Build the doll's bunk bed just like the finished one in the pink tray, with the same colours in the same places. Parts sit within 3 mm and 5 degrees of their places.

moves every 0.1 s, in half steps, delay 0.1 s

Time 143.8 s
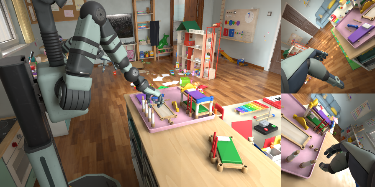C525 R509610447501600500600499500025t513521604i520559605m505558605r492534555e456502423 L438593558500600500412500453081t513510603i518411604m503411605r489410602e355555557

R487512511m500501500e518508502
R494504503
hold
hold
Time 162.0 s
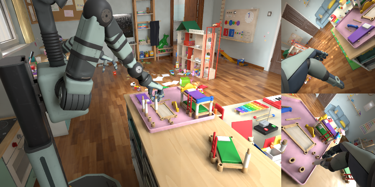C525 R514602447501600501596499528007t513527604i520544605m506549606r492534549e464501402 L438593558500600500412500453081t513510603i518411604m503411605r489410602e355555557

R558460416t500513496i499497499m499491496r500501499
R549468427500498498500t500515495i499496498m499490495e509516413
R540476440e535546388
R537480446r500501500e549572374
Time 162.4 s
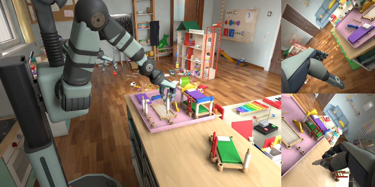C525 R525594431501600501595499530007t513527604i520544605m506549606r492536547e465502382 L438593558500600500412500453081t513510603i518411604m503411605r489410602e355555557

R543478435500498500500t500513496i499498499e549596374
R554472422t500510497i500499500m499491496e540608383
R559474411e532612402
R559478407498498500500t500512497e521598427
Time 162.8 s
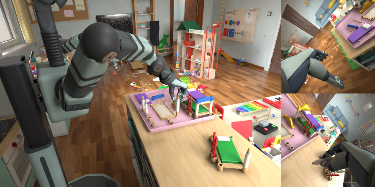C525 R534590418501600501595499532007t512527604i520544605m506549606r492537547e474520355 L438593558500600500412500453081t513510603i518411604m503411605r489410602e355555557

R558484405t500513496i499497499m499490495e513580450
R561486407498498498500t501514495m498489495e510570465
R561494409500498498500e511564475
R561502407e515552486
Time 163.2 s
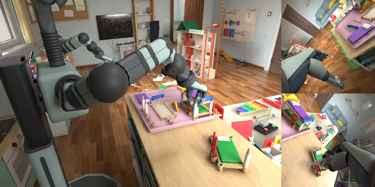C525 R547586399500600501594499533007t513527604i520544605m506549606r492537547e477539343 L438593557500600500412500453081t513510603i518411604m503411605r489410602e355555557

R559518409498498500500t500513496e511542491
R555534414498496498500e512538495
R545558431e512542495
R533580450t498512496
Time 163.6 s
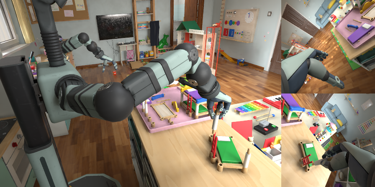C525 R561591378500600501594499535006t513528604i520544605m504549606r492537547e480551340 L438593557500600500412500453081t513510603i518411604m503411605r489410602e355555557

R517590472
R505586489t497508497i500498499m501491495
R498572500500500500500
R498552500
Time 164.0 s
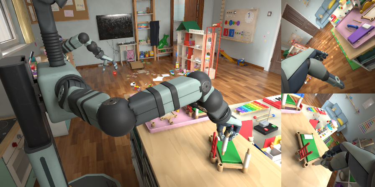C525 R565610373501600500594499535006t512527604i520544605m504549606r492537547e480559338 L439593557500600500412500453081t513510603i518411604m503411605r489410602e355555557

R498530500t499510497i499500500
hold
R496500500
hold
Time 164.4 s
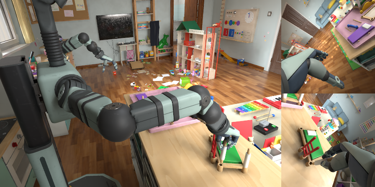C525 R565616373500600500594500535007t512527604i519544605m505549605r492537547e480560338 L438593557500600500412500453081t513510603i518411604m503411605r489410602e355555557

R498498500
hold
R498498502
R498500504498500500500
R499504508496500500500
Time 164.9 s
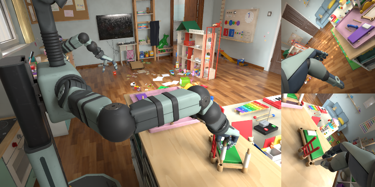C525 R565616374500600500594500535007t512527604i519544605m505549605r492537547e480560338 L438593557500600500412500453081t513510603i518411604m503411605r489410602e355555557

R499506510496500500500
R499508508
R498508504498500500500
R498510500
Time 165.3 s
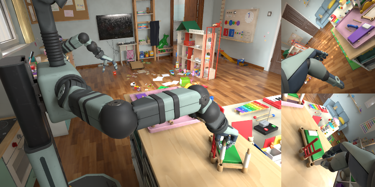C525 R565617375500600498594501535007t512527604i519544605m505549605r492537547e481559339 L438593558500600500412500453081t513510603i518411604m503411605r489410602e355555557

R498510500
R496510500
R496510500
R498510500
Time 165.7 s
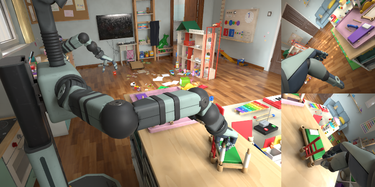C525 R565619375500600498594501535007t512527604i519544605m505549605r492537547e481559339 L438593557500600500412500453081t513510603i518411604m503411605r489410602e355555557

R498510500
R498510500
R498510498
R498510498
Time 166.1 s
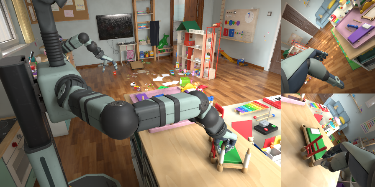C525 R565622375500600497594501535007t512527604i519544605m505549605r492537547e482560339 L438593557500600500412500453081t513510603i518411604m503411605r489410602e355555557

R498510500
R498508500
hold
hold
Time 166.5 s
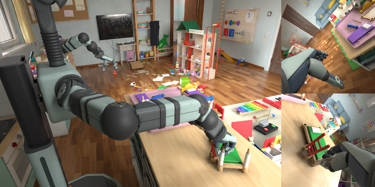C525 R565624375500600498594501535007t512527604i519544605m505549605r492537547e482560339 L438593557500600500412500453081t513510603i518411604m503411605r489410602e355555557

hold
hold
hold
R496498502
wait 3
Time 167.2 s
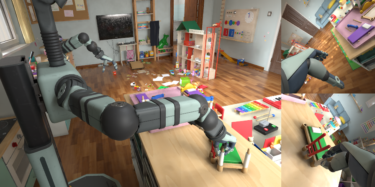C525 R565624375500600498594501535007t512527604i519544605m505549605r492537547e482560339 L438593557500600500412500453081t513510603i518411604m503411605r489410602e355555557

Rt499505499m500495498
Rt499500500m500499500
Rt500499500i500501500m500501500
hold
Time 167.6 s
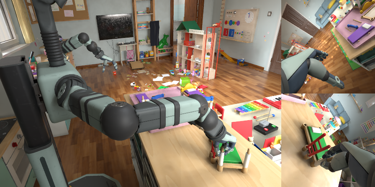C525 R565624375500600498594501535010t511525605i519544605m505550606r492537547e482560339 L438593557500600500412500453081t513510603i518411604m503411605r489410602e355555557

Rt501500500i500502500m500501500
Rt500499500i500502500m500501500
Rt500495499i500505500m500505499
Rt501492500i500512501m500509500r500499504
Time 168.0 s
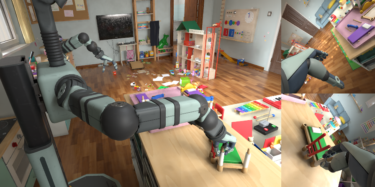C525 R565624375500600498594501535014t512523604i519547605m505553606r492537547e482560339 L438593557500600500412500453081t513510603i518411604m503411605r489410602e355555557

Rt501494500i500512501m500507500
Rt501498500r500499504
Rr500499504
Ri501501500r500499504
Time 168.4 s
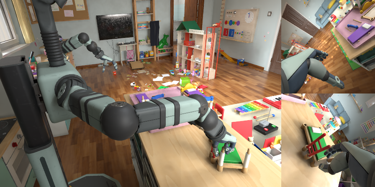C525 R565624375500600498594501535028t512518604i519559606m505559606r492535551e482560339 L438593557500600500412500453081t513510603i518411604m503411605r489410602e355555557

R498494500r500499503
R498486500
R498472500
R496460498
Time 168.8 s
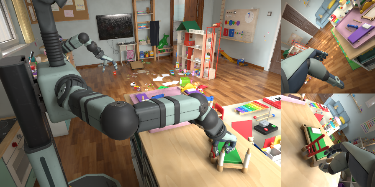C525 R565622376500600498594501535028t513519604i520559606m505559606r492534555e481559339 L438593557500600500412500453081t513510603i518411604m503411605r489410602e355555557

R496448500
R498438500
R491438511
R477448533
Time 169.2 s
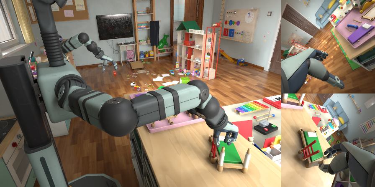C525 R564610376500600498594501535028t513519604i520559606m505559606r492534555e481556340 L438593557500600500412500453081t513510603i518411604m503411605r489410602e355555557

R462462556
R448472576500502500500
R439480589
R437486593502502500500
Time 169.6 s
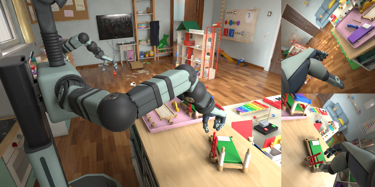C525 R555604391500600498594500534028t513519604i520559606m505559606r492534555e481553340 L438593557500600500412500453081t513510603i518411604m503411605r489410602e355555557

R437492593
R439494591502502502500
R439494591
R437496593500502500500
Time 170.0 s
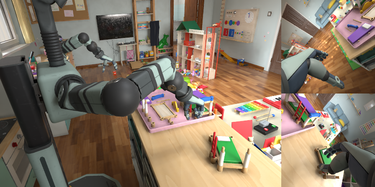C525 R542603410500600498594500533028t513519604i520559606m505559606r492534555e484544347 L438593557500600500412500453081t513510603i518411604m503411605r489410602e355555557

R437498593502504500500e529446565
R437500593e528448575
R439502591502502502500e525448586
R439502591e522446596
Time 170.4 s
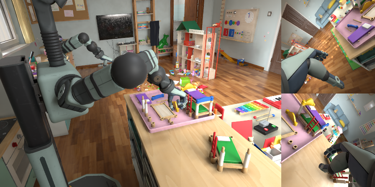C525 R530603429500600498595500531028t513519604i520559606m505559606r492534555e490532362 L438593558500600500412500453081t513510603i518411604m503411605r489410602e355555557

R439502591502502502500e517450605
R437504591e510456614
R437506591502504500500e504464618
R439508591
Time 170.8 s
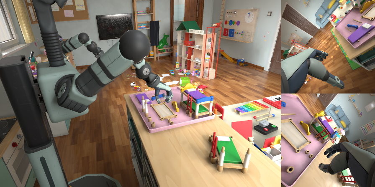C525 R517604449500600499596500530028t513519604i520559606m505559606r492534555e492523385 L438593558500600500412500453081t513510603i518411604m503411605r489410602e355555557

R441510591
R439514589502502502500
R442516582
R449520572
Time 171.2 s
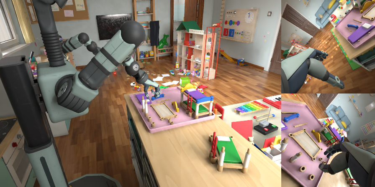C525 R505607468500600500596500528028t513519604i520559606m505559606r492534555e488519410 L438593558500600500412500453081t513510603i518411604m503411605r489410602e355555557

R462522556502502500500e488516576
R475524535
R488518517
R494508505
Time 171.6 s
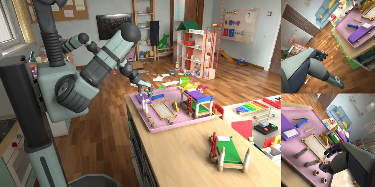C525 R499611477500600500596500527028t513519604i520559606m505559606r492534555e486522422 L438593558500600500412500453081t513510603i518411604m503411605r489410602e355555557

R498502498
hold
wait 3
R502500496
R501500494
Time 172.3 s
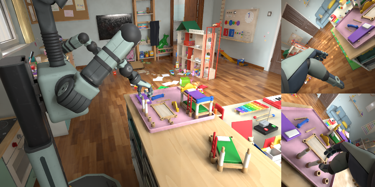C525 R499612477500600500596500527028t513519604i520559606m505559606r492534555e486522422 L438593558500600500412500453081t513510603i518411604m503411605r489410602e355555557

hold
hold
hold
R498514498
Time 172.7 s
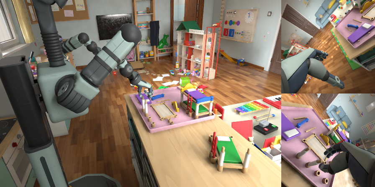C525 R499612477500600500596500527028t513519604i520559606m505559606r492534555e486522422 L438593558500600500412500453081t513510603i518411604m503411605r489410602e355555557

R496532498
R498546498498502500500
R498548498
R498538498500500498500
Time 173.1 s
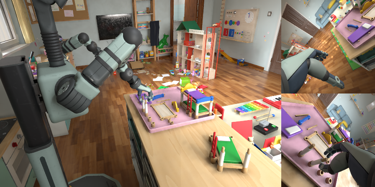C525 R499620477500600499596500526028t513519604i520559606m505559606r492534555e487527427 L438593558500600500412500453081t513510603i518411604m503411605r489410602e355555557

R498526498
R500514498
R500504498
hold
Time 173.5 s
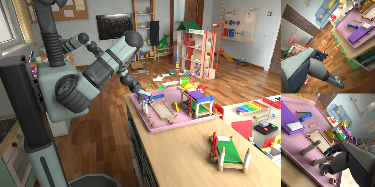C525 R499624477501600500596499527028t513519604i520559606m505559606r492534555e488529429 L438593558500600500412500453081t513510603i518411604m503411605r489410602e355555557

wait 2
Ri500497500m500498500
Rt500504501i500494500m500494500
Ri500494500
Rt500505500i500493499m500494499
Rt500506500i500493500m500494500
